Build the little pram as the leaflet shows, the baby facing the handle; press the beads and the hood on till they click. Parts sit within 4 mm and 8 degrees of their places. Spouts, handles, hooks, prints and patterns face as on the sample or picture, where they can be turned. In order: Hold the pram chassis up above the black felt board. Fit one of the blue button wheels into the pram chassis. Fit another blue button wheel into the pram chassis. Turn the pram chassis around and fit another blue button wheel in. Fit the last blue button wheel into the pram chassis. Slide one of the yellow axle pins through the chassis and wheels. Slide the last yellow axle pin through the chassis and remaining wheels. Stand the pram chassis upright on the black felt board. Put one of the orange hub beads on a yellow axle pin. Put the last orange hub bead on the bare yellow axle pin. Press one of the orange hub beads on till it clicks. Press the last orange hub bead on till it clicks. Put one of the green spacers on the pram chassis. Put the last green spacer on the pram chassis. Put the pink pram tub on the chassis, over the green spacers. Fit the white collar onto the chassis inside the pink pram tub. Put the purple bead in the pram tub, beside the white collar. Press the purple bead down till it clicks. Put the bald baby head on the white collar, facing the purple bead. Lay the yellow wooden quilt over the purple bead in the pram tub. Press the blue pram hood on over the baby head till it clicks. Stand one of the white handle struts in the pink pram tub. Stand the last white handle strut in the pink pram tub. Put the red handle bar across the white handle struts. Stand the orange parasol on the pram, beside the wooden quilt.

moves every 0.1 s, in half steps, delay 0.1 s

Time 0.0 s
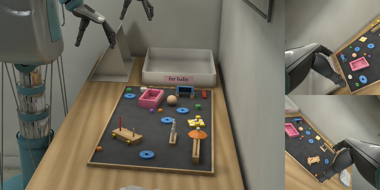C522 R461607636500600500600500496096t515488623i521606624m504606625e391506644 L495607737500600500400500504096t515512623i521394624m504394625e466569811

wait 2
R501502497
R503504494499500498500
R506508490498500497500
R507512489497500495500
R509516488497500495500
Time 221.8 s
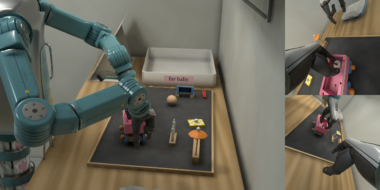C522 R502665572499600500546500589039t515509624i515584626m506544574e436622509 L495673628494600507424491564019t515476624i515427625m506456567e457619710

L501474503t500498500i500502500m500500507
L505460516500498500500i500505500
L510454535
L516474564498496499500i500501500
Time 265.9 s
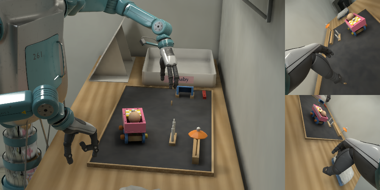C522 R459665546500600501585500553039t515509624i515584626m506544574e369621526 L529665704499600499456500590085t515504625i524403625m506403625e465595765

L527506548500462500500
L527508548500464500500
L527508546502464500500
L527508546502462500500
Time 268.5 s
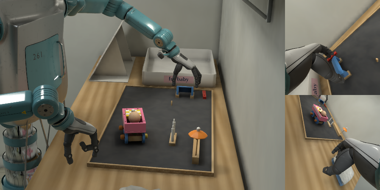C522 R459665546500600501585500553039t515509624i515584626m506544574e369621526 L549682739500600500401500514085t515504625i524403625m506403625e466599764

L500526500
L500512500
hold
hold
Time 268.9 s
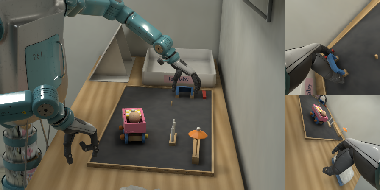C522 R459665546500600501585500553039t515509624i515584626m506544574e369621526 L549687739500600500401500514085t515504625i524403625m506403625e467601763

Lt500498500i500503500m500503500
Lt500496500i500505500m500505500
Li500505500m500505500
Lt500496500i500505500m500505500
Lt500496500i500505500m500505500
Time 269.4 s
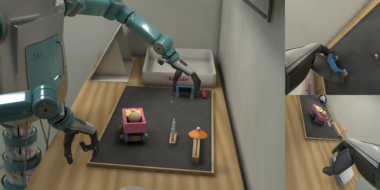C522 R459665546500600501585500553039t515509624i515584626m506544574e369621526 L549687739500600500401500514077t515500625i524408625m506408625e467601763

Lt500496500i500505500m500505500
Lt500501500i500505500m500505500
Lt500491500
Lt502471498i499513500m500513498
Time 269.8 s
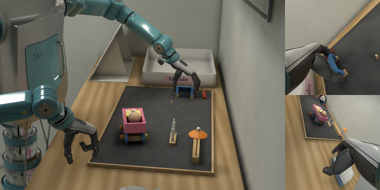C522 R459665546500600501585500553039t515509624i515584626m506544574e369621526 L549687739500600500401500514071t515498625i524412625m506412625e467601763

Lt503453491i498522498m500521495
Lt504450489i498525497m499524494
Lt504449487i498528496m499526493
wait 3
R506500516 L500488500
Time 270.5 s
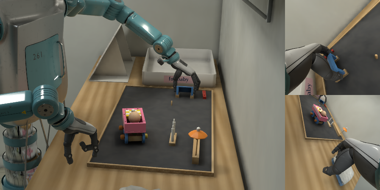C522 R459665546500600501585500553039t515509624i515584626m506544574e369621526 L549687739500600500401500514067t515495625i524412625m506413625e467601763

R515500538 L500472500
R527500564 L500452500
R535500583 L498436496500502500500
R540500595 L496426490500508500500
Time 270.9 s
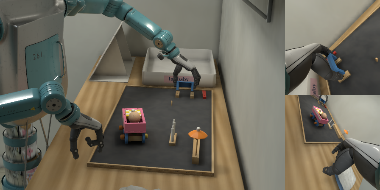C522 R464665559500600501585500553039t515509624i515584626m506544574e376627528 L549678738500600500401500515067t515495625i524412625m506413625e465597765

R540498599 L492424482500514502500
R540498599 L485424470500522502500
R540500597500500498500 L481430460500528500500
R540500597 L477442454500534500500
